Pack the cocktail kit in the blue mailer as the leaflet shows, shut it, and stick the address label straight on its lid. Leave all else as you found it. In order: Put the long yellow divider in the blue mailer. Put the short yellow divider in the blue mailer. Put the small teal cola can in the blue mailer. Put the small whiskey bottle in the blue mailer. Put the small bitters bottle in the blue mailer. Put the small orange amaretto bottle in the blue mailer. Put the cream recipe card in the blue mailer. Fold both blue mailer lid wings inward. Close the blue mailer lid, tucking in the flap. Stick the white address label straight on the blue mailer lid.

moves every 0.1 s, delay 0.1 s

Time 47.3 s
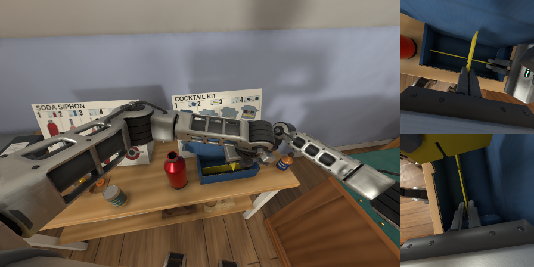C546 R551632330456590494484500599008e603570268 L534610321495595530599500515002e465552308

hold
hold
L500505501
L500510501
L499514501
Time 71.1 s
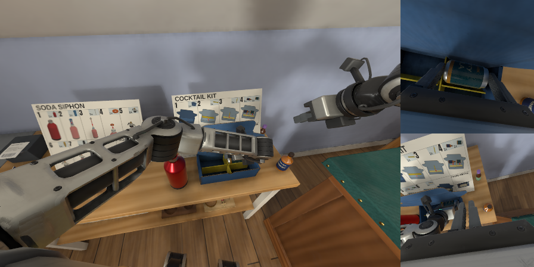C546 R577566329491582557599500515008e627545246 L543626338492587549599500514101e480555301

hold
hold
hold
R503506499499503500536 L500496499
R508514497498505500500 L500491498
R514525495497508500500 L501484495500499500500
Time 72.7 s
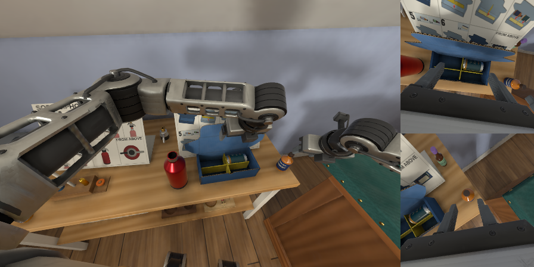C546 R595600322512588545597500475044e628549237 L528579330499592540600498507095e459534313

L464468505495505498500
L460476506496506497500
L456483507497507497500
L453489507499507496500
L451493508500507496500
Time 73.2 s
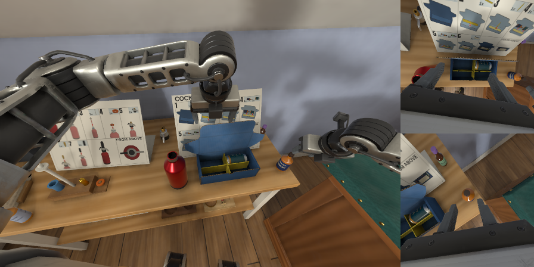C546 R595599322512588545597500475044e628549237 L507569333509593535600492496095e431530312

L450497509501508497500
L450499509503508498500
L450500509505508498500e447501471
L449500509506508499500
L448500509508508500500
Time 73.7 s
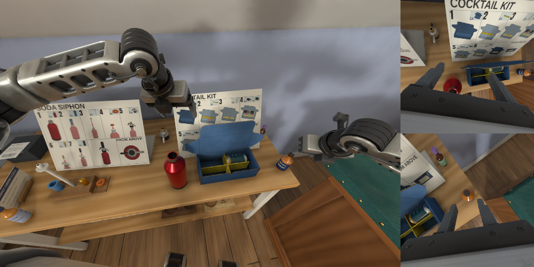C546 R595600322512588545597500475044e628549237 L479568339519590539597489480095e401533298

L449499510509508501500
L450498510510508503500
L453497510510508504500
L464497507508506504500
L477498504505503503500
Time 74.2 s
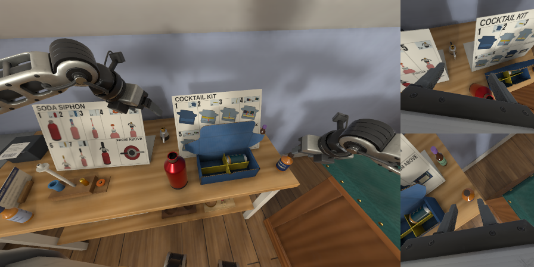C546 R595600322512588545597500475044e628549237 L454567344521583552593498464095e382533277

L490499503
L497500501501500500500
hold
hold
R501508504
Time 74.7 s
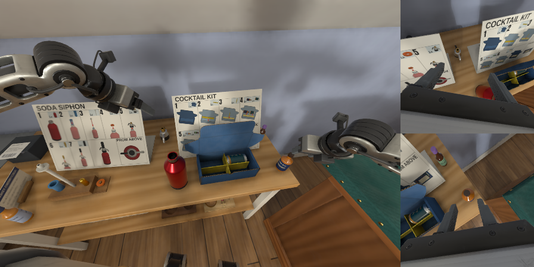C546 R595600322512588545597499475044e628549237 L451567344521582554593500464095e381533274

R503518509
R504527514
R504531516
R504527514
R503520510
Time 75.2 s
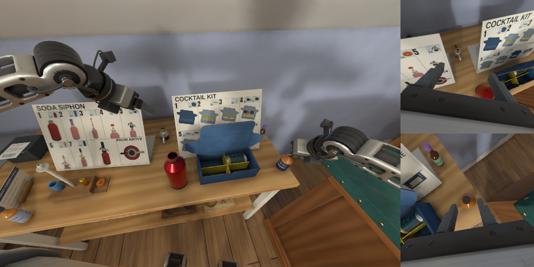C546 R597613329512588545597499475044e625556242 L451567344521582553593500464095e381533274

R502513507
R501508504
R500504502
hold
hold
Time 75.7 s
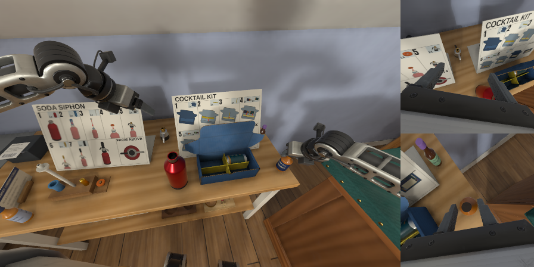C546 R597618332512588545597500475044e623559243 L451567344521582553593500464095e381533274

R500500500500500501460
R500500500500500501460
R500500500500500500460
hold
R500500500
R500500500500500500481
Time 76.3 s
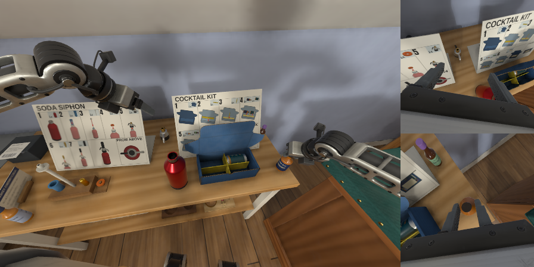C546 R597618332512588545597500475019e623559243 L451567344521582553593500464095e381533274

hold
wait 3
R500492500
R500482499
R496470499500502502500
R488463499499505505500
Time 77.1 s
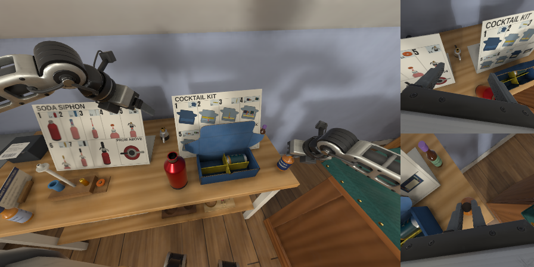C546 R597612331512589545597500474019e624556243 L451567344521582553593500464095e381533274

R477462497496511510500
R466465495494516514500
R460471494493519515500e490504526
R456478494491521514500e486506531
R453486493490522513500
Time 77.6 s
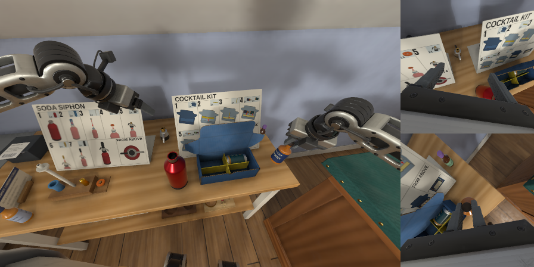C546 R578593328501595533581518445019e620557255 L451566344521582553593500464095e381533274

R451493493489522511500
R450497493489522508500
R449499493490523505500e471503536
R450500492490523501500e472490538
R451500492491523498500e469483539
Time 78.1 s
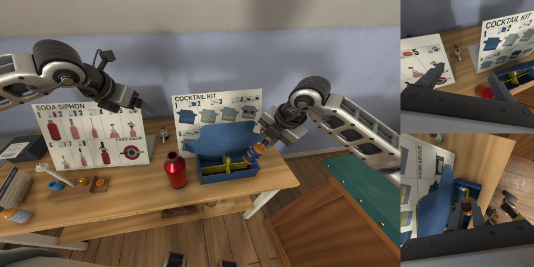C546 R553591325498599516552514416019e605559275 L451566344521582553593500464095e381533274

R452500493493522495500e464479539
R455499493495521493500e462476536
R466498495497517493500e468479527
R478498497498511495500e476485517
R490499498499505498500e490492507
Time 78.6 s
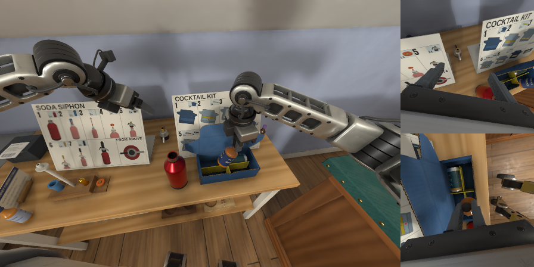C546 R531590322513599504518501402019e587548291 L451566344521582553593500464095e381533274

hold
hold
hold
R499503502501500503500
R499506503502499506500e509499496
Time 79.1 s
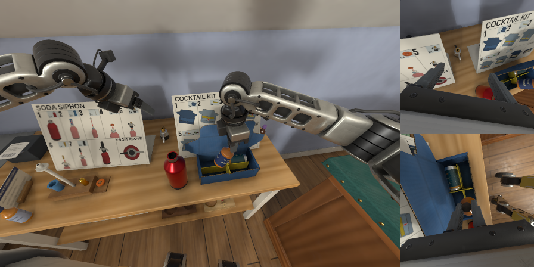C546 R529591321514599503516501401019e587548291 L451566344521582553593500464095e381533274

R499511504504498510500
R499515506505497513500
R498517506506496515500
R498516507507496516500
R498517507507496516500
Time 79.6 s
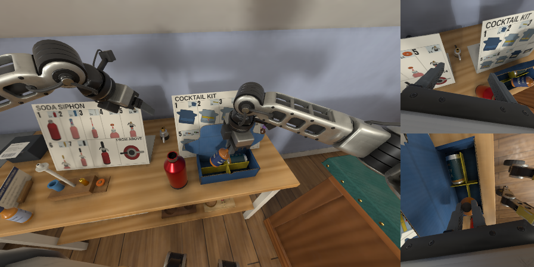C546 R528598324491599512519514403019e598554283 L451566344521582553593500464095e381533274

R498517507507496516500
R498516506506497516500
R498516506506497516500
R498520508505498512500
R497524509503498507500
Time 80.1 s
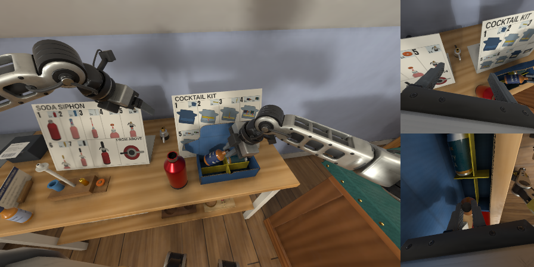C546 R527608328461590522519531407019e606562272 L451566344521582553593500464095e381533274

R496526508
R496526507
R497522504501501499500
R499518502501502497500
R500515503502503492500
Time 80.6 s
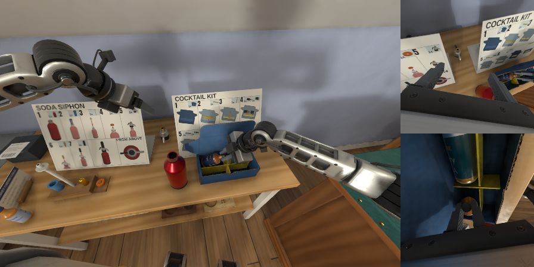C546 R525621332459588524518534408019e602568271 L451566344521582553593500464095e381533274

R502515505502505486500
R503518507503506483500e482501515
R502517507503506483500
R502514505502505485500
R502511504502504488500
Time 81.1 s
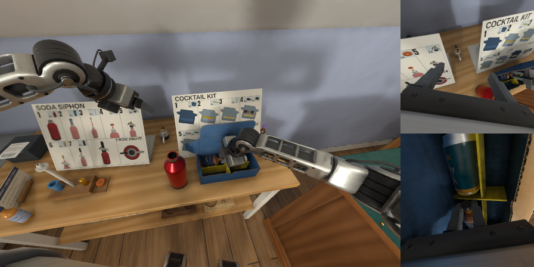C546 R526629335485594531518534408019e593569278 L451566344521582553593500464095e381533274

R502507503501502493500
R500503501501501497510
R500501500500500499503
hold
hold
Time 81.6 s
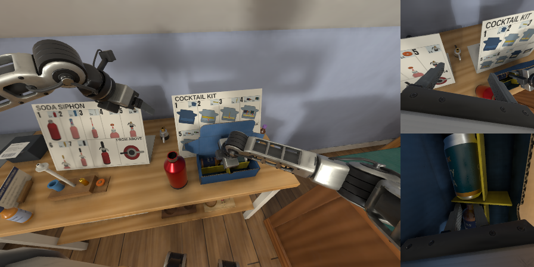C546 R527632336494594533519533408022e590570279 L451566344521582553593500464095e381533274

hold
hold
R501496499
R501492498
R501486496
R501480493
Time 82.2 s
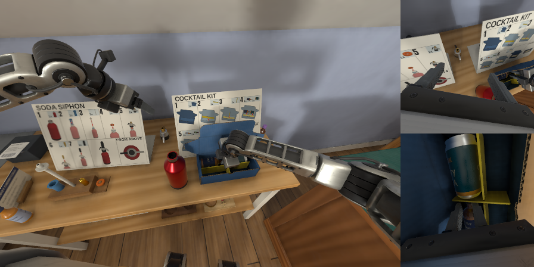C546 R527628335493594533519534408022e592569279 L451566344521582553593500464095e381533274

R502474490
R502469488500501500500
R503462484e511485502
R504456481500499499522e513481502
R507453485500495498500e512479503
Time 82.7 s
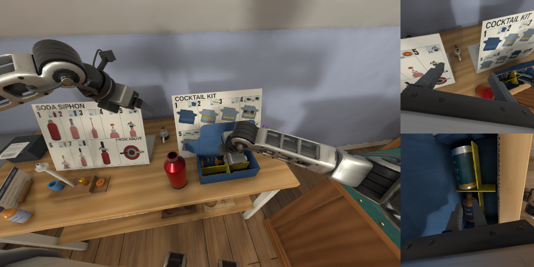C546 R528612328494594533518534408027e598562279 L451566344521582553593500464095e381533274

R510451490500492497500e512476504
R511450494501489496500
R512450497502487495500
R514450498502486495500
R515451500501485495500
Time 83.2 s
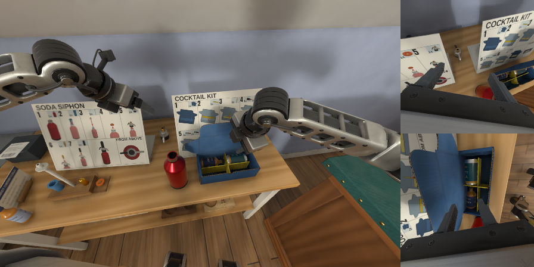C546 R534584324494594535538534414044e604547281 L451566344521582553593500464095e381533274

R517457504502483494500
R521466510503481493500
R528480519503478492500
R534493528504476490500
R537499532505475489500
